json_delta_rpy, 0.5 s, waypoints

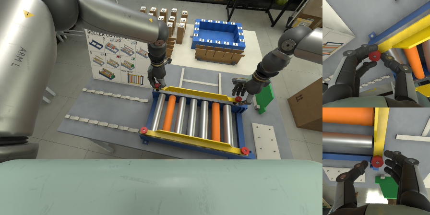R 490 -409 134, 0 0 -100, 100 -6 0, 40, tips 0 -29 145, 23 27 147, 0 29 147, -23 27 146. L 581 19 130, 0 1 -100, -76 -65 0, 25, tips 0 18 144, 23 -5 143, 0 -25 148, -23 -4 142. Base. Head 0 60. Camera 121 -3 678, 50 0 -87, 0 -100 0

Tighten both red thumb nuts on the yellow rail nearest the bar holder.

{"right": {"position": {"x": 0.0, "y": 0.3, "z": 32.5}, "grip": 0.31, "thumb": {"thumb_x": 0.0, "thumb_y": -0.3, "thumb_z": -0.3}, "index": {"index_x": 0.0, "index_y": 0.7, "index_z": -0.1}, "middle": {"middle_x": 0.0, "middle_y": -1.0, "middle_z": -0.1}, "ring": {"ring_x": 0.0, "ring_y": 0.5, "ring_z": 0.1}}, "left": {"position": {"x": 0.5, "y": 0.2, "z": 0.7}, "rotation": {"roll": -0.1, "pitch": 0.0, "yaw": -0.3}, "grip": 0.27, "thumb": {"thumb_x": 0.0, "thumb_y": 5.6, "thumb_z": -0.5}, "index": {"index_x": 0.0, "index_y": -7.0, "index_z": 0.5}, "middle": {"middle_x": 0.0, "middle_y": -5.0, "middle_z": -0.9}, "ring": {"ring_x": 0.0, "ring_y": -8.4, "ring_z": 0.9}}, "base": {"forward": -0.1, "left": 0.0, "turn_left": 0.0}}
